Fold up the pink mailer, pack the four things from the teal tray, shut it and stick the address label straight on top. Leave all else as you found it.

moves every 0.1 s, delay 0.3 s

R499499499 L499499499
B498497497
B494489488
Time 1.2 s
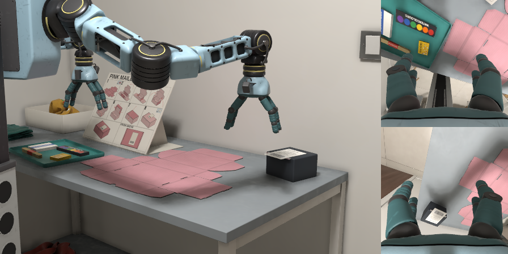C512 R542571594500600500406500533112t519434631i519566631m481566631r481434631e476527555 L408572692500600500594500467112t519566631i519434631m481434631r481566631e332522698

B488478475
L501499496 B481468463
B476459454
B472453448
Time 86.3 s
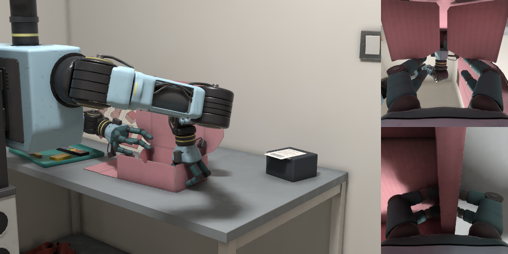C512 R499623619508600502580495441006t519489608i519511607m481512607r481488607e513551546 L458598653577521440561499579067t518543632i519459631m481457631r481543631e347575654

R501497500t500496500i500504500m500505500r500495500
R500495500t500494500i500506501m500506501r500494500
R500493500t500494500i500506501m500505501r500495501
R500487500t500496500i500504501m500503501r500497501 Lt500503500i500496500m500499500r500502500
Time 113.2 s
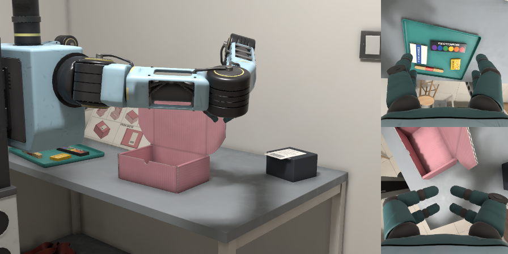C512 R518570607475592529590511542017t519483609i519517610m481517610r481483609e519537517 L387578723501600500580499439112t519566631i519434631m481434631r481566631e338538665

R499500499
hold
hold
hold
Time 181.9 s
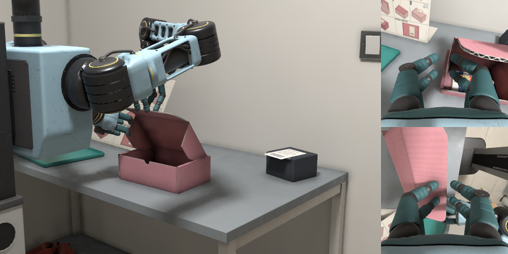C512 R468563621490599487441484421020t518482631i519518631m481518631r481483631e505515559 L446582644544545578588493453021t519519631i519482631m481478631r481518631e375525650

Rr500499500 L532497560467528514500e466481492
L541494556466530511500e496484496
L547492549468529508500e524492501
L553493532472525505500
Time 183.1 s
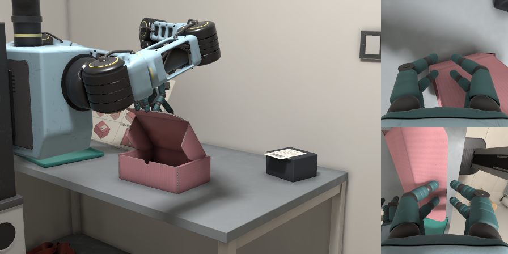C512 R468563622490599487441484421020t518482631i519518631m481518631r481482631e505515559 L480587667540592501562474426023t519520631i519481631m481480631r481519631e381523648

L518505483
hold
hold
Rr500501500
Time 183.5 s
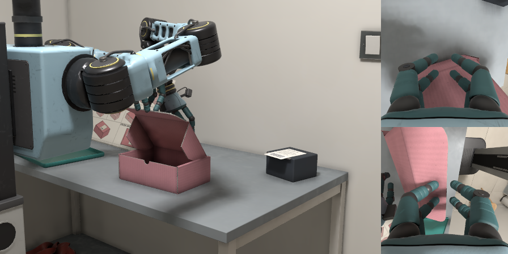C512 R468563621490599487441484421020t518482631i519518631m481518631r481482631e505515559 L495591657536593494560472425023t519520631i519481631m481480631r481519631e400528641

hold
L499500499
R499501499498501501500 L497503496
R500502498496502503500r500501499 L494507492500500499500
R500503499496502503500 L493508491
R501502500 L494507492
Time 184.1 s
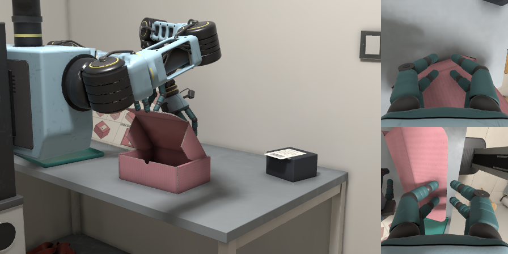C512 R468563621490599487441484421020t518482631i519518631m481518631r481482632e505515558 L496591656536593493559471425023t519520631i519481631m481480631r481519631e402529640

R501502500 L495504494
R501502500500500499500 L497502495
R500504499504500497500 L498501496
R499507498508500493500 L498501497
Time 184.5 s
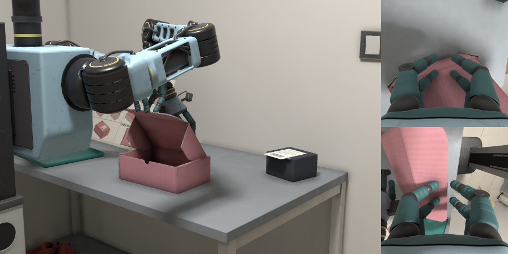C512 R468564621487598484440479423019t518483631i519518631m481518631r481483631e504516559 L494593654537593493559471425023t519520631i519481631m481480631r481519631e400529641

R497511496514500489500
R496515494518500486500t500499500e510489485
R495518493522500484500 L499500498500501501500
R495519493524500482500t500498501i500498500r500499501 L499500498501502501500
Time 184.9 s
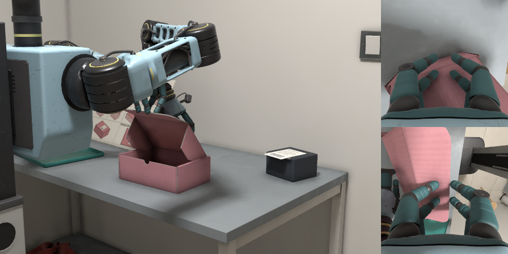C512 R469565622490599487439484422019t518483631i519518631m481518631r481483631e505515559 L494594652537593493559471425023t519520631i519481631m481480631r481519631e399529642

R495520493525500481500m500498500
R496522494525500480500i500497499m500497500
R496524495527500479500 L498500498501500501500
R498526496529500478500i500496499m500496500 L498500497502499502500r500501500
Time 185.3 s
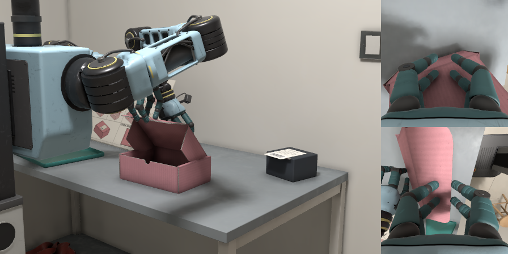C512 R468570620508599510439513422021t518482631i519520632m481520631r481483631e508511553 L493594652537593493559471424023t519520631i519481631m481480631r481519631e399529642

R499526498530499477500m500495499r500498501 L496497494504496505500
R500526500529499477500i500495499 L495494492506492508500e509482492
R501523502523500482500t500500499 L493491489507489511500
R502520502516500488500t500501499m500495498 L492489488509487512500r500501501
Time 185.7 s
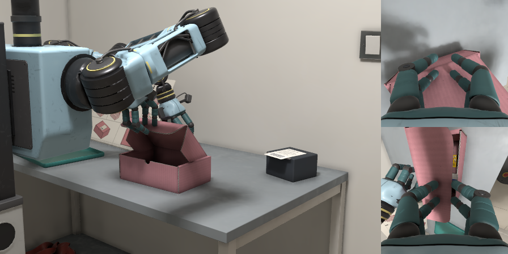C512 R467577619531586539447550432023t518481632i519520632m481520632r481483631e507508552 L493594652536593494559473424023t519520631i519481631m481480631r481519631e399529641

R502515503510500493500 L492488488509486512500m500501500
R503513504506500495500i500497499 L492489488509486511500
R503510504504500497500i500500499m500501500 L493492491507489509500
R504508505i500502500m500502501r500501500 L495495494505493506500r500501500
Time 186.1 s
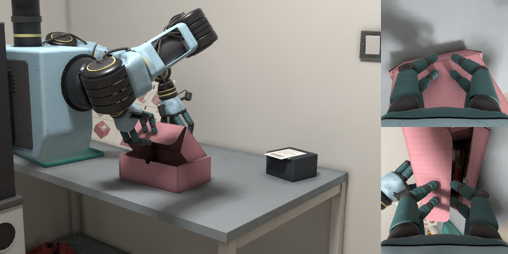C512 R468584620548563561461577450020t518481631i519517631m481518631r481481631e501509560 L491592650526596505568485429023t519520631i519481631m481480631r481519631e402523639

hold
R502503503i500502501m500502501
hold
Rm500501500
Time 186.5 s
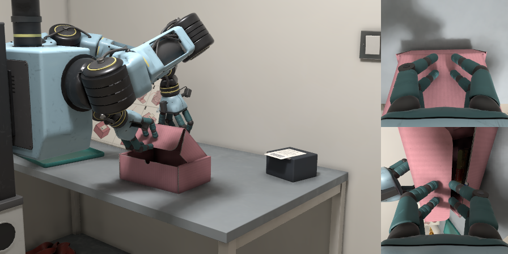C512 R468587621550557565465582455018t518482631i519516630m481516630r481482631e499512562 L489589647515598515578498438023t519520631i519481631m481481631r481520631e406518634

Rt500501501
hold
R500503501
R499508501e496503504 L498502500500499500500
R498513500 L497503500
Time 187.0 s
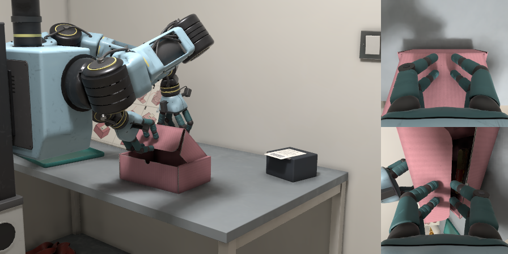C512 R469588621550557565465582455020t518482631i519518631m481518631r481482631e499512563 L489589647513598517579500438023t519520631i519481631m481481631r481520631e407517634

R497516498 L496505498
R497518497 L496505497m500499500r500499500
R497518496t500499500 L496506496
R497518496498500501500 L496506495
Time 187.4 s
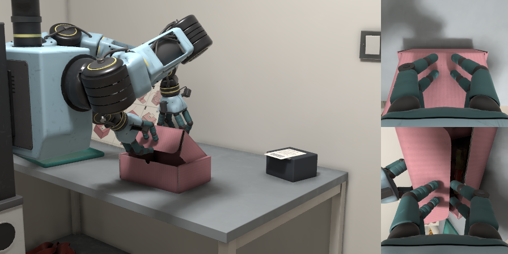C512 R468590621550557565465582455019t519483631i519518631m481518631r481482631e498513564 L488589647513598517579500439023t519520631i519481631m481481631r481520631e407518634

R497517496496500502500 L496507495
R497517496495500504500t500498500r500499500 L496507495
R497516496494500504500 L496507496r500498500
R497513497 L496506496
